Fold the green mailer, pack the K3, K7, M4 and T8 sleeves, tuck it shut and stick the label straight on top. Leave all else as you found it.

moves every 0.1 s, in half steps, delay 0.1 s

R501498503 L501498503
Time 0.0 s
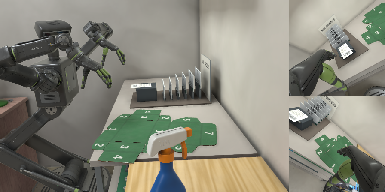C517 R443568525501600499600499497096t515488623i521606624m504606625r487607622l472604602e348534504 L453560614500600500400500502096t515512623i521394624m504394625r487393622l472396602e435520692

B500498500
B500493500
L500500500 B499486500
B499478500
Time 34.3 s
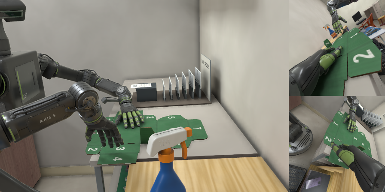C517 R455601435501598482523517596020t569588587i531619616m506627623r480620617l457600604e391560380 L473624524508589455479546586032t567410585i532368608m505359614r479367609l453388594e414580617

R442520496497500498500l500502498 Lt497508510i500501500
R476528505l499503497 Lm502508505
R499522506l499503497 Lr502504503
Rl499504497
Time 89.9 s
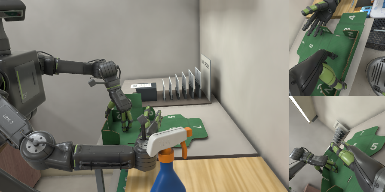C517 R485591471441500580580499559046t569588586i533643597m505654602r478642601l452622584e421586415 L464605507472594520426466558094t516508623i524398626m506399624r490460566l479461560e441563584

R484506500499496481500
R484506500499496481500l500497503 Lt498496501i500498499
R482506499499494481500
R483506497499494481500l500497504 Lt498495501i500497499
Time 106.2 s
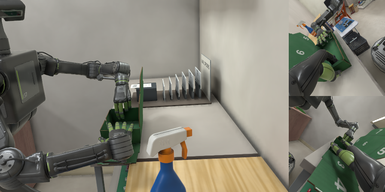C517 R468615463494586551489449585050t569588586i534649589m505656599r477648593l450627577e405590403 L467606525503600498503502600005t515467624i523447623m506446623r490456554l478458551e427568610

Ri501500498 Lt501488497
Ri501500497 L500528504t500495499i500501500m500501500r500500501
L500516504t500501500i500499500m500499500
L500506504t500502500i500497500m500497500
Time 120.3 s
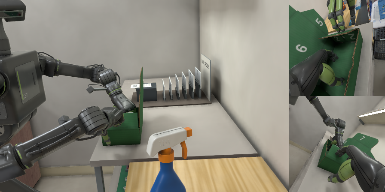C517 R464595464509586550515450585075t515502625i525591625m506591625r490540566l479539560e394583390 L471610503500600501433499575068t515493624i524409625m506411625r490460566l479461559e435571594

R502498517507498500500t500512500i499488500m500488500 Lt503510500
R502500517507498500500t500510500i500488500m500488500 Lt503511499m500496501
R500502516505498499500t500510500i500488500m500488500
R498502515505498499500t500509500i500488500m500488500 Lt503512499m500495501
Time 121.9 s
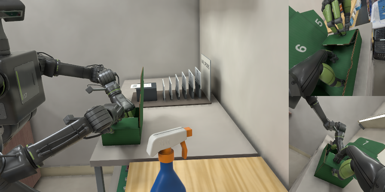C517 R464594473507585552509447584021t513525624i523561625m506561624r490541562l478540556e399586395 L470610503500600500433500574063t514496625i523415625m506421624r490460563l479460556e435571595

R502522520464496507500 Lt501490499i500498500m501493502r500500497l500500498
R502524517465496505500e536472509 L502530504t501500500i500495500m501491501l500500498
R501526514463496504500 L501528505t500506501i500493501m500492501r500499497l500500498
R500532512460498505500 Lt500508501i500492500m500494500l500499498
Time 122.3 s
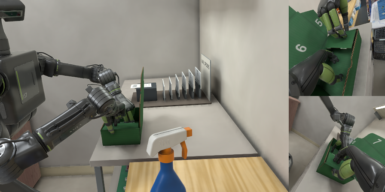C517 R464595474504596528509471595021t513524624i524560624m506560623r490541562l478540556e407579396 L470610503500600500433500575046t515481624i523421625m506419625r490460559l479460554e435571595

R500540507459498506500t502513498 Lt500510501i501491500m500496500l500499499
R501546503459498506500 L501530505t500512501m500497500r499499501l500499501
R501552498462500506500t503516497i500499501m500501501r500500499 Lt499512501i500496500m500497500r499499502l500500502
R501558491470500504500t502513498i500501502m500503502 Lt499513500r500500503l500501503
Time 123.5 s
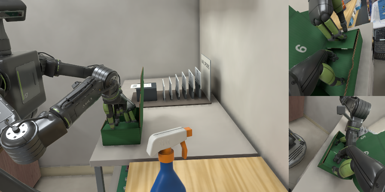C517 R465593475502600496509504600013t516532623i524560625m506560624r490541562l478540556e418571402 L471610503499600501433499574068t515494625i524410625m506411625r490459563l479460558e435571594

Rt500511497i499497499m500498499r500501498l500501498 Lt500502500
Rt500507499i500499500m500500501r500500497l500501498 L497504505r500500501
Rt500504499i500501500m500502501r500501497l500501498 L495504516m500499501
Rt500502499i500503500m500503501 L494510522l500500501
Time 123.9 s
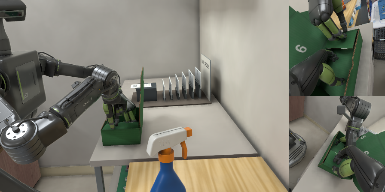C517 R465593475502600495509504600010t516533623i523558624m506558624r490541559l478541554e418570402 L471610503499600501433499575068t515494625i524410625m506410625r490459564l479460558e435571594

Rt500501500i500503501m500503501r500501500 L496522519
Rt500500501r500500501l500499501 L497532512m500501500
Ri501504502r500499503l501499502 L497534510
Rm500501500l501499503 L497534510
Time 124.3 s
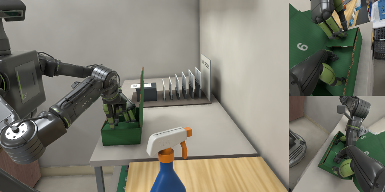C517 R465593475502600496508504600013t515533624i523559624m506561625r490542559l478541553e418570402 L471610505500600500433500575069t516493625i524410625m506409625r490459564l478460558e434571596

Rt500499500r500499503
Rm501501500l500499502 L497534510
Rr500500502
Rl500500502
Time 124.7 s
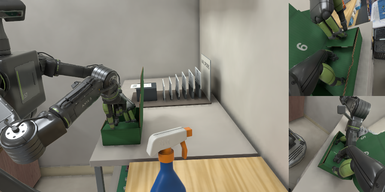C517 R465593475502600496508504600014t515532624i523560625m506562625r490541562l479539556e419571402 L471610505500600501433499575069t516493625i524410625m506409625r490459564l478460558e435571596

Rr500500502
R499504502502500501500t500497501i500505501m500502501
R497494501505502503500t500491501i501511501m500508501l500500501
R499492497507504504500t501485501i501516501m500514501r500500502l500500501 L497532510
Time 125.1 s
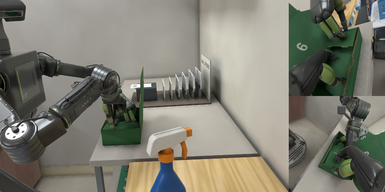C517 R464593475501600496508504600018t514530624i523562625m507564625r491541564l479540558e418571402 L471610505499600500433499575069t516493625i524410625m507409625r490459564l478460558e435571596

R501494494t500486500i500515500m500514500
R501500491503500499500i500511500m499511500r500499501l500500501 L496530511
R501506491505500499500i500507499m499507499
R500510496516500500500m499505500
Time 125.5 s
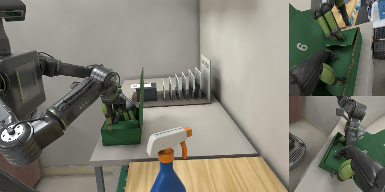C517 R464592473501600500510500600048t515516624i524579626m506579625r491540566l478540559e417571400 L471610505499600500433499575069t516493625i524410625m507409625r490459564l478460558e435571596

R501512498527500497500 L497530510
R500514500534500497500i500499500m500502500
R499512502534500497500i500498500m501501500
R501512503532500497500i500497500m501500500
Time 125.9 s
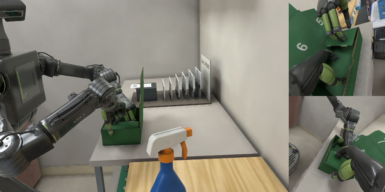C517 R464595473502598521509479597052t514515624i524581625m506582625r491540566l478540559e410576397 L471610505499600500433499575069t516493625i524410625m507409625r490459564l478460558e435571596

R502510504528500495500m501499501
R501508505523500497500m500498501
R501506505514500499500
R503504506507500500500
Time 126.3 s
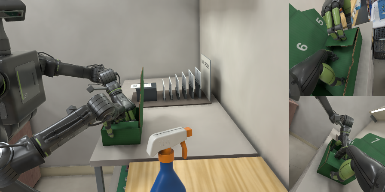C517 R464596474504592539509461592050t514515624i524579625m507580625r491540566l478540559e404582395 L471610505499600500433499575069t516494625i524410625m507409625r490459564l478460558e435571596

R501502505m500499501
hold
Rm500499500
hold
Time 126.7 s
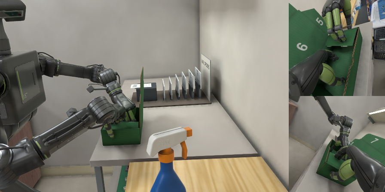C517 R464597475504591541509459591050t514515624i524579625m506579626r491540566l478540559e403583395 L471610505499600500433499575069t516493625i524410625m507409625r490459564l478460558e435571596

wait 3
R501500503
R500500504
hold
hold
Rt501501500m500498500
R501500505492500502500t501512500i500488501m500488500
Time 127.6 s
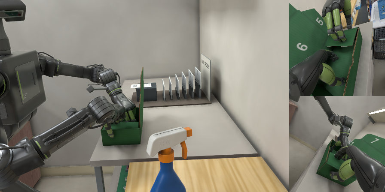C517 R464597475504591541509459591049t514514624i524579625m506579625r491540566l478540559e403583395 L471610505499600500433499575069t516494625i524410625m507409625r490459564l478460558e435571596

R502502508479498504500t501500500
R502504508467498504500i500488500m500487500
R502506508463498504500t501510499i499500499m500499499
R502508504463498504500t501510499m500500498r499501499l501500499
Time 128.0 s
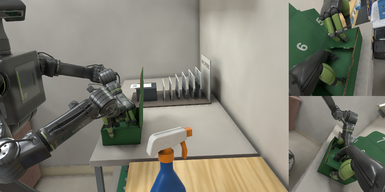C517 R464597475502597525509475596038t515515625i524566626m507569626r491540566l478540559e407580397 L471610505499600500433499575069t516493625i524410625m507409625r490459564l478460558e434571596

R502510501466498503500r499501498l501500498e532470512
R501512503468500503500t500509499i500498500m500496499
R501512503471500502500r500500498
R502512501476500502500l500500499
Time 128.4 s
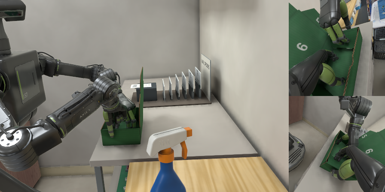C517 R464599474500600501508499600032t516522624i523568625m507570625r490541564l479540558e415574400 L471610505500600500433499575069t516493625i524410625m507409625r490459564l478460558e434571596

R501512498485500503500t500506499i500498499m499496499
R500512496i500497500m499496500
R500508493507500500500i500498500
R500506488520500498500i500498500m500497500
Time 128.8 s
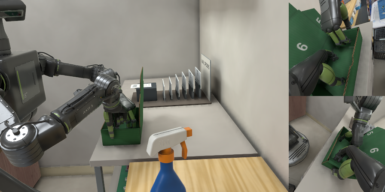C517 R464601474499600491508509599026t515526624i523566625m506568624r490540563l479540557e417572402 L471610505499600500433499575069t517493625i524410625m507409625r490459564l478460558e435571596

R500504488530500496500t500503499i500497499m500497499
R501504491532500497500t500503500i500497500
R500502496522500499500m500497499
R499500497510500499500t500503500m500496499
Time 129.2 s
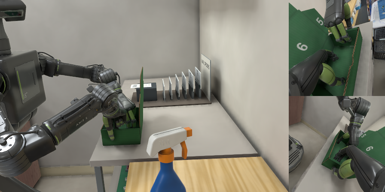C517 R464602472501599511508488599022t516529623i524566625m506567625r490540563l479540557e411576397 L471610505499600500433499575069t517493625i524410625m507409625r490459564l478460558e435571596

Rt500504499i499495499m500495499
Rt500506499i499494498m500494499r500501499l500500499
Rt501507498i499493498
Rt501508498m500494498
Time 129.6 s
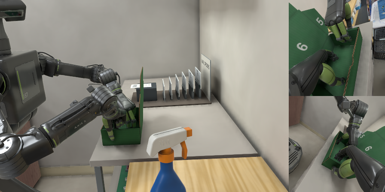C517 R464602472501599514508486599018t515531623i523564625m506564625r490541562l478540556e409577397 L471610505499600500433499575069t517494625i524410625m507409625r490459564l478460558e435571596

R502498501t501509498i500493499m500494498r500500499
Rt501509498m500493498l501500499
Rt501511497i499492498r500500499
R501498503504500500500t501513496i499491497m499491497r500500499
R500500500516500500500t501515496i499490497
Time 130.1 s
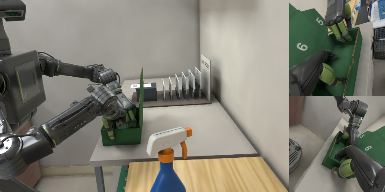C517 R464602472501599514508486599016t516532623i524562625m506563625r490541561l479540556e409577397 L471610505499600500433499575069t517494625i524410625m507409625r490459564l478460558e435571596

R500500496527500497500t501516495m499491496l500501499
R500500496532500497500t502517494m500491496r500501499
R499500497533500498500t502518494i498489497m500490496
R501500498534500497500
